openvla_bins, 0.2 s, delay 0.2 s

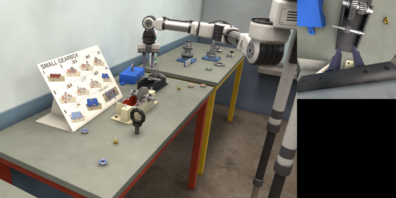R -2 -177 1499, -3 92 38, 100 4 0, 30. Base. Camera 569, 5 -92 -40

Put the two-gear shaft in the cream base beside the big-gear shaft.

141 124 159 127 150 139 69 128 128 128
